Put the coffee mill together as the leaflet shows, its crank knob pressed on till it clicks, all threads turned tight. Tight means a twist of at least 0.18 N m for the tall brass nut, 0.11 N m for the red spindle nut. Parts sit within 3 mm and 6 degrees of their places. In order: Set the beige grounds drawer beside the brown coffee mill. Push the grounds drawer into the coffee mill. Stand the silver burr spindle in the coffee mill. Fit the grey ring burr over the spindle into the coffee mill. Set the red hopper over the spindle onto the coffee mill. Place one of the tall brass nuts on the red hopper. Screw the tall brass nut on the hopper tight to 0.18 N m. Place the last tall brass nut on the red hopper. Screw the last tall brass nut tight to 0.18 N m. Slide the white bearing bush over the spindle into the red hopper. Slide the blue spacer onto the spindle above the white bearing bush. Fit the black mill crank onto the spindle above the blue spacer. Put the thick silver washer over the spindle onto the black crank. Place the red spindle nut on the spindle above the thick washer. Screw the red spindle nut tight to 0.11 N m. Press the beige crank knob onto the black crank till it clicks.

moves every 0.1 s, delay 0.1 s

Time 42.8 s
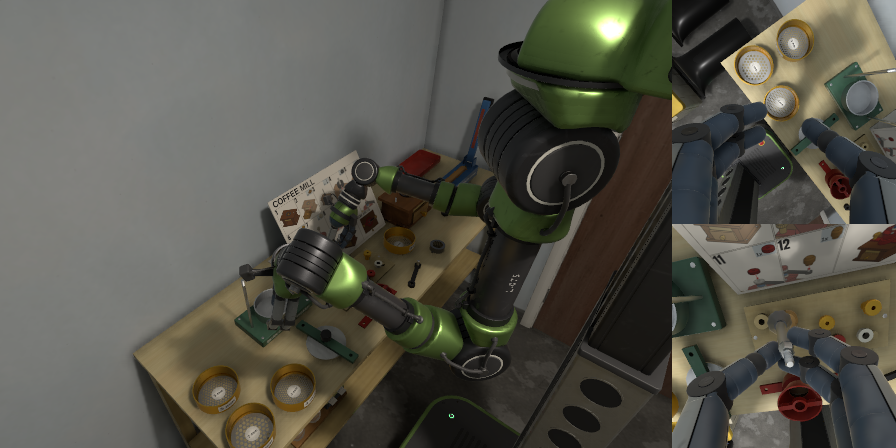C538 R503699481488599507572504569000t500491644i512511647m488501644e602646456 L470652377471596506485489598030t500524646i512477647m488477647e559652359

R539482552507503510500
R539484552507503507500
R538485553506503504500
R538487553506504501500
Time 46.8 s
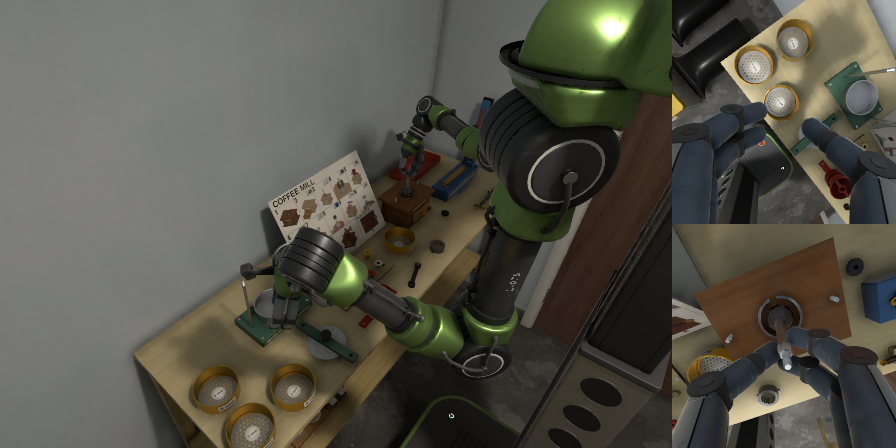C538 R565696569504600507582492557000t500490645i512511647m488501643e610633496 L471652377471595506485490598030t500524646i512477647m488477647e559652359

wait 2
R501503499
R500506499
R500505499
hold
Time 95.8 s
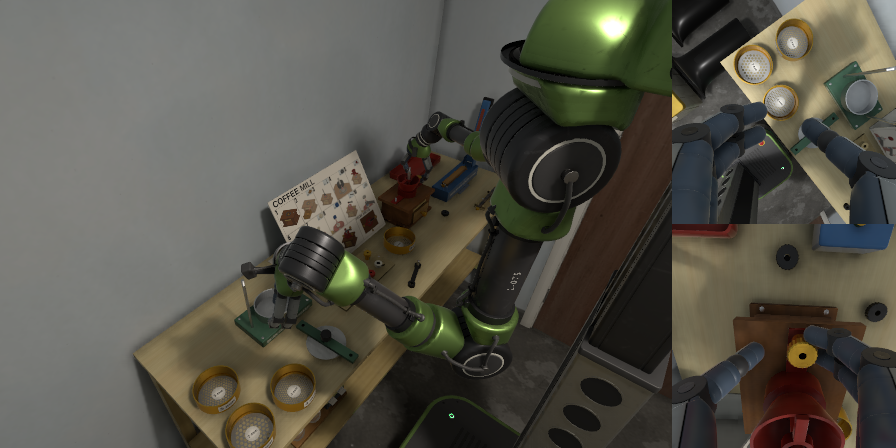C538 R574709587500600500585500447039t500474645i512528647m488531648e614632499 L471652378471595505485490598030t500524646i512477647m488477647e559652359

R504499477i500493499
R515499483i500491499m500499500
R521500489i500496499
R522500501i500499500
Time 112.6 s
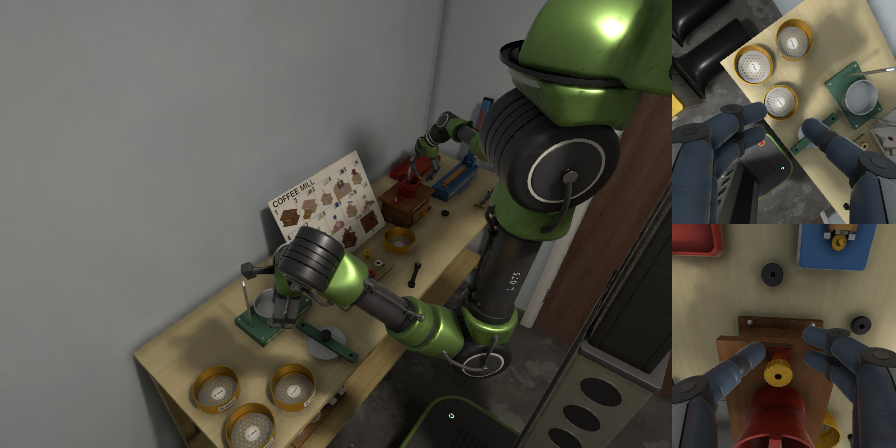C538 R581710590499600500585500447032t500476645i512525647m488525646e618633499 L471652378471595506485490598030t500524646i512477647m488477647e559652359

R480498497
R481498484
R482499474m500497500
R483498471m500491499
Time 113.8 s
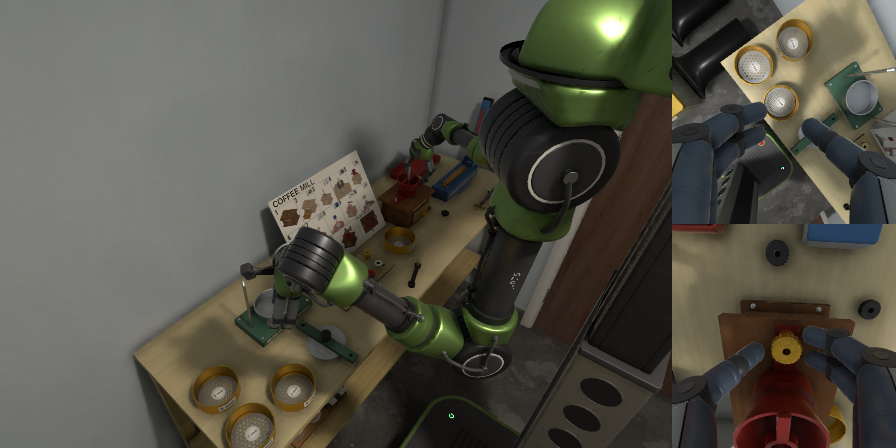C538 R577710585500600500585500447033t500474645i512524646m488525646e616635495 L471652378471595505485490598030t500524646i512477647m488477647e559652359

hold
hold
hold
R500499499500494500500
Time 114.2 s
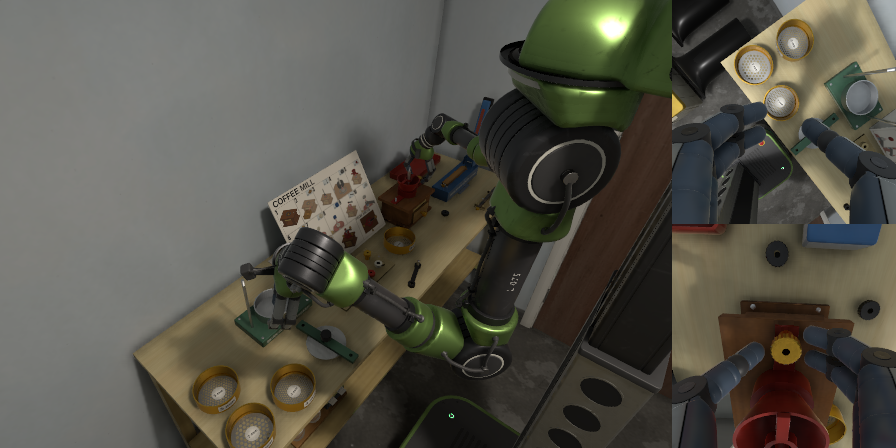C538 R577710585500600500585500447034t500474645i512525646m488525646e616635495 L471652377471595506485490598030t500524646i512477647m488477647e559652359

R500499499500487500500
R500499499501482500500
R500499499500480500500
R500499499500479500500
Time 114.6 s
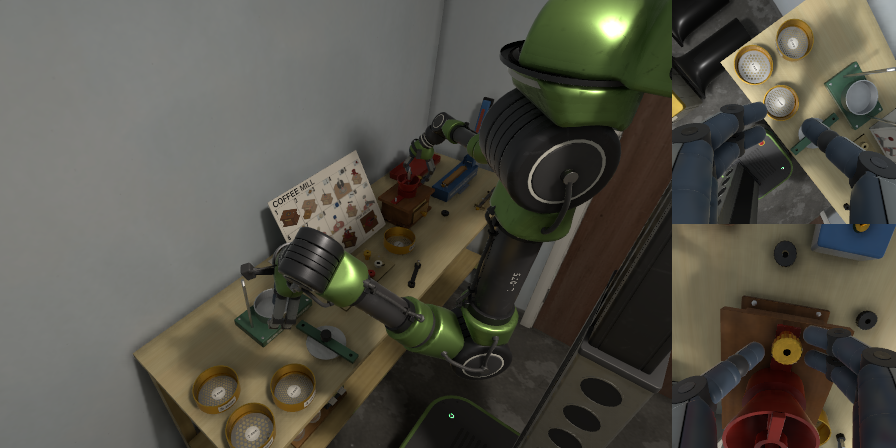C538 R576710585500600500592500460034t500474645i512525646m488525646e616634497 L471652377471595506485490598030t500524646i512477647m488477647e559652359

R500498499500479500500
R501499498500480500500
R501499499500484500500
R501499498500490500500
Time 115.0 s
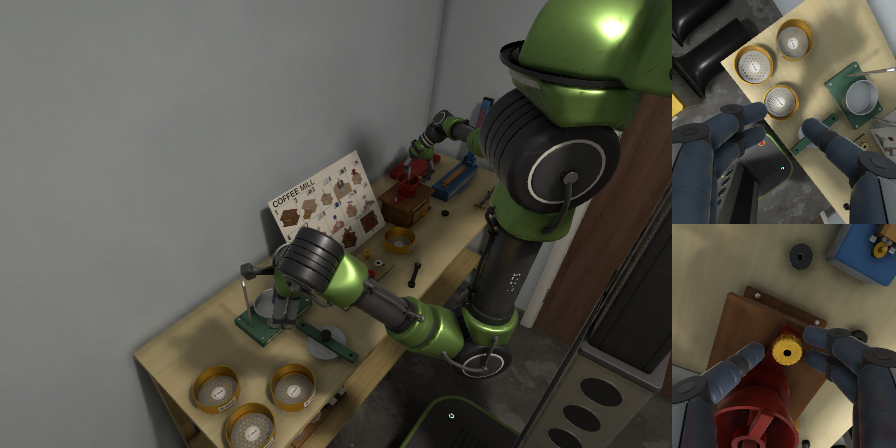C538 R576710585500600500599500485034t500474645i512525646m488525646e616630502 L471652377471595506485490598030t500524646i512477647m488477647e559652359

R500498499500495500500
hold
hold
hold
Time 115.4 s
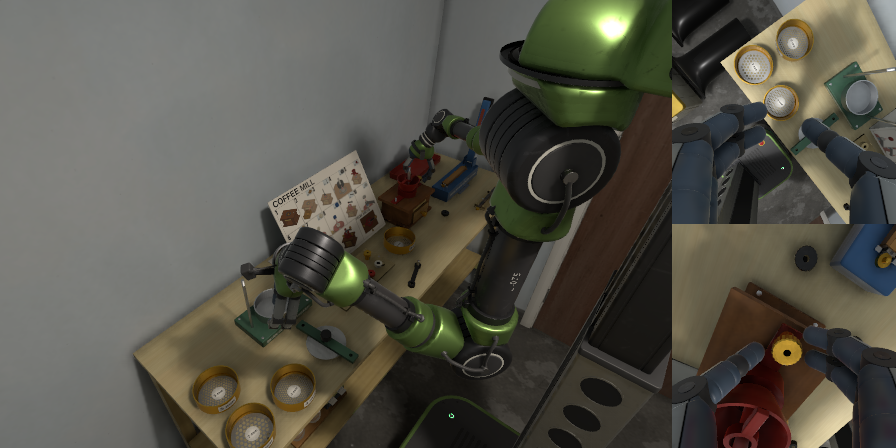C538 R576710585500600500600500491034t500474645i512525646m488525646e615628504 L471652377471595506485490598030t500524646i512477647m488477647e559652359

Rt500504500i500497500m500496500
Rt500512500i500489500m500489500
Rt500512500i500489500m500489500
Rt500507500i500489500m500490500
Rt500506497i500497498m500495498
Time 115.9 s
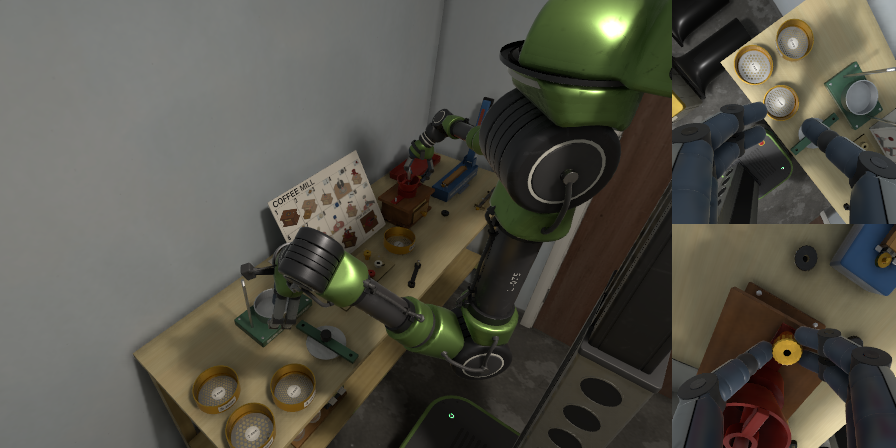C538 R576710585500600500600500491018t500482646i512517647m488518647e615628504 L471652377471595506485490598030t500524646i512477647m488477647e559652359

Rt500518490i500489494m500486493
Rt500523487i500484492m500482491
Rt500518491i500487495m500486494
Rt500520491i500484494m500483494
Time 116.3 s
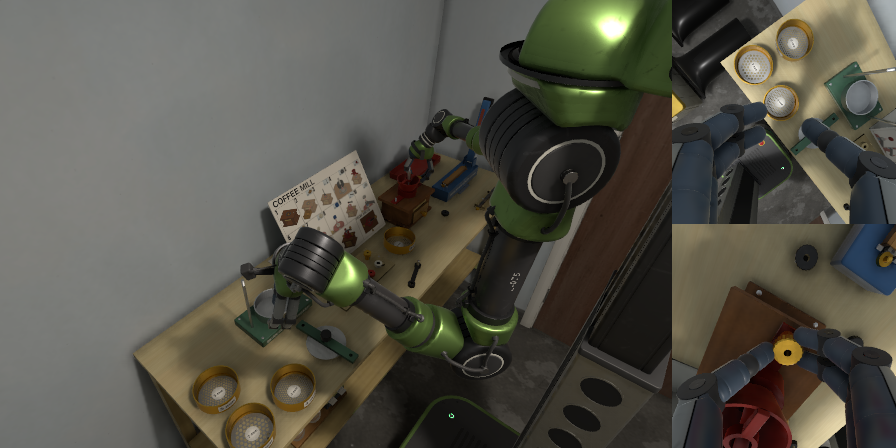C538 R576710585500600500600500491015t500484644i512517646m488517646e615628504 L471652378471595505485490598030t500524646i512477647m488477647e559652359

hold
R501498499500501500500t500521490i500483493m500482493
R501498499500506500500
R501498499500511500500t500522490i500482493m500482493
R501498499501514501500t500525488i500480492m500479492
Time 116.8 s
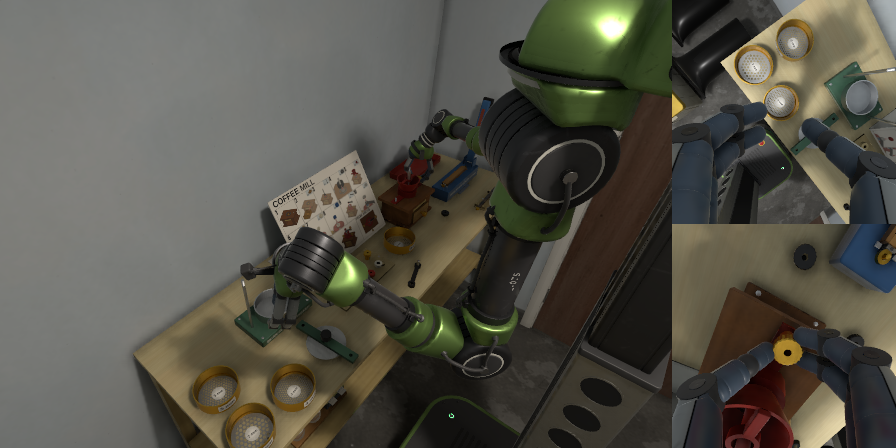C538 R576710585500600500599500487015t500484644i512517646m488517646e615628504 L471652377471595506485490598030t500524646i512477647m488477647e559652359

R501498499501515501500t500527486i500478491m500477490
R501498499500516500500t500528485
R500498498500516500500m500476489
R500498498500516500500i500481491
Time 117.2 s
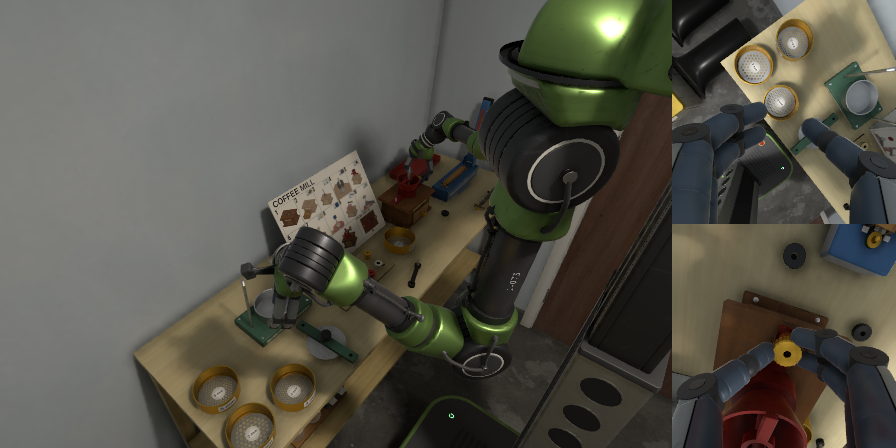C538 R577710586500600500595500469014t500484644i512514645m488517646e616632500 L471652378471595505485490598030t500524646i512477647m488477647e559652359

R500498497500515500500
R500498497500510500500
hold
hold
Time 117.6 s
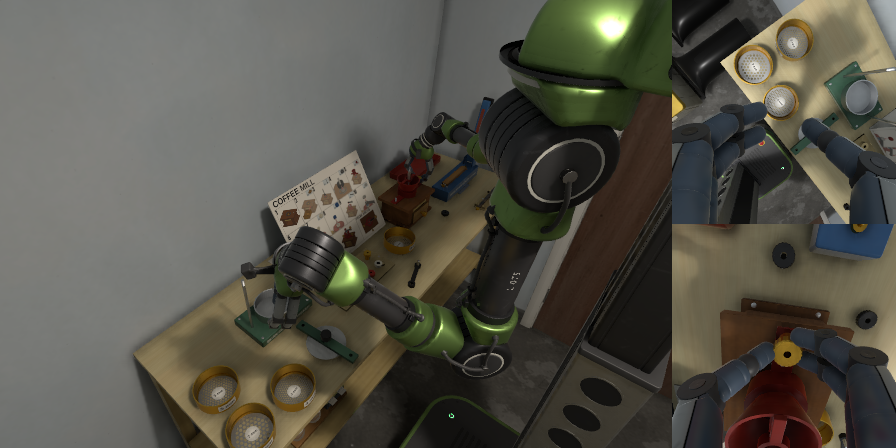C538 R577710586500600500589500455014t500485644i512514645m488517646e616634497 L471652378471595505485490598030t500524646i512477647m488477647e559652359

hold
R500498497500507501500
R500498497500512501500
R500498497500516500500
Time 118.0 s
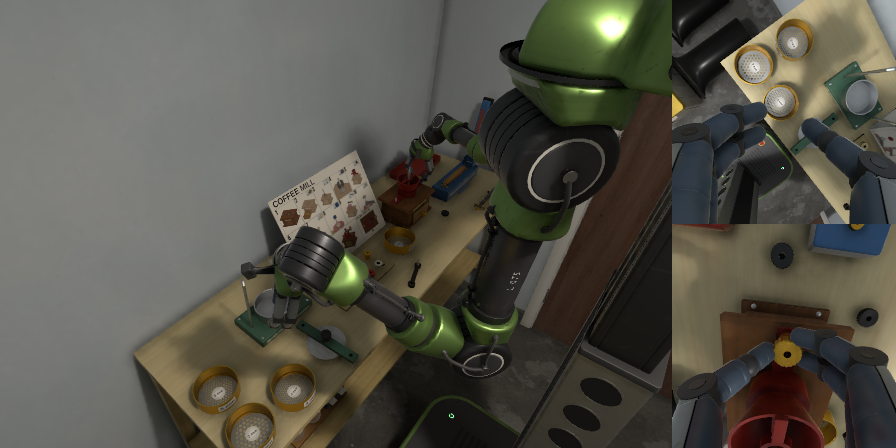C538 R577710586500600500587500451014t500485644i512514645m488517646e616634497 L471652378471595505485490598030t500524646i512477647m488477647e559652359

R499498497500516500500
R499498497500512500500
hold
hold
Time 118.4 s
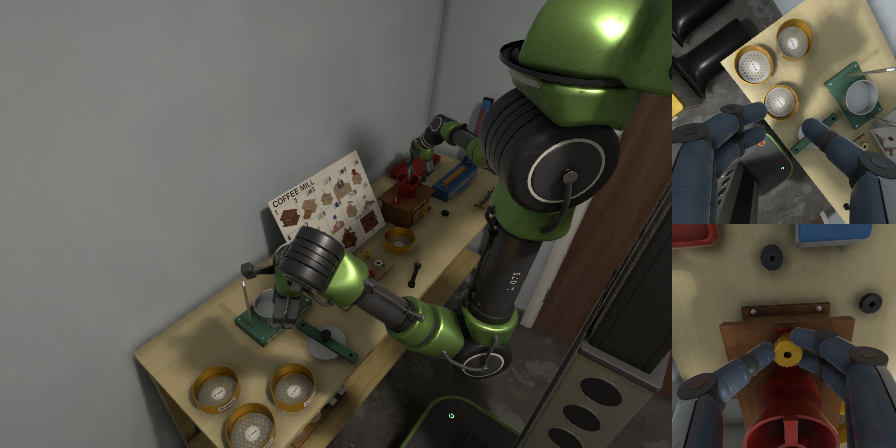C538 R577710586500600500578500438014t500485644i512514645m488517646e616636494 L471652378471595505485490598030t500524646i512477647m488477647e559652359

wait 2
Rt500514494i500491496m500486495
Rt500499500i500499500m500499500
Rt500499500i500501500m500501500
Rt500498500i500502500m500502500
Rt500497500i500503500m500503500
Rt500494500i500506500m500506500
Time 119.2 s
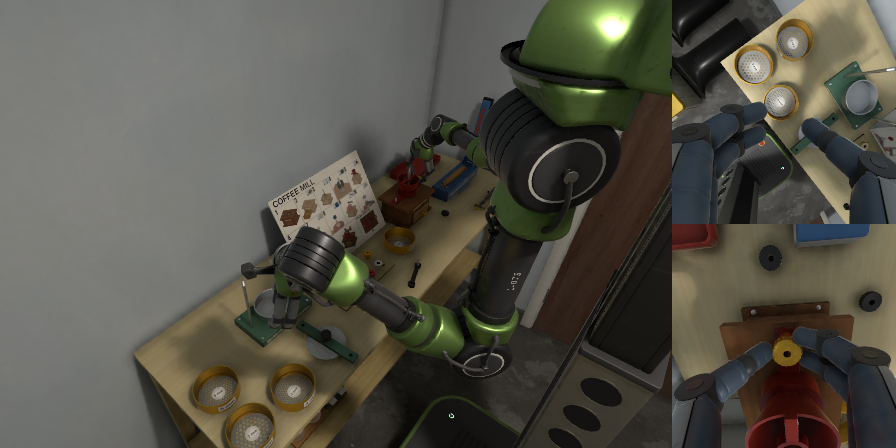C538 R577710586500600500578500437019t500482644i512517646m488520647e616636494 L471652378471595506485490598030t500524646i512477647m488477647e559652359

Rt500493501i500507500m500505500
Ri500508500m500503500
Ri500504501
hold
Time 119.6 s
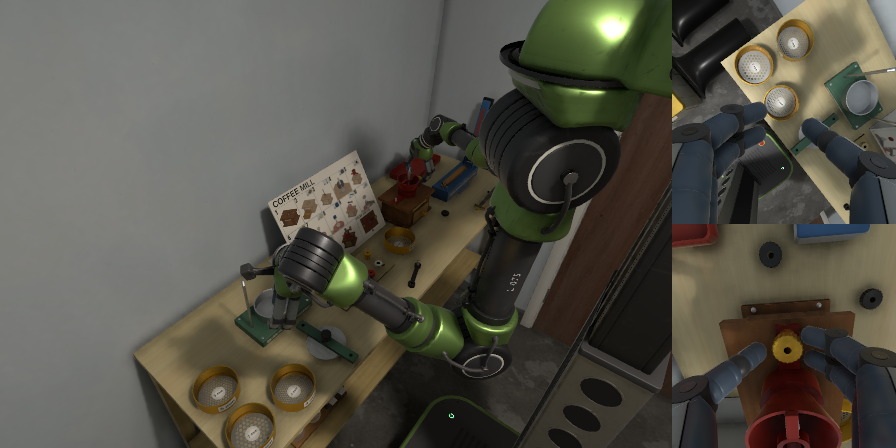C538 R576710585500600500578500437032t500475645i512524646m488525647e616636494 L471652377471595506485490598030t500524646i512477647m488477647e559652359

R501499499500497500500i500499500
R501499499500491500500
R501499499500485500500
R501499499500481500500
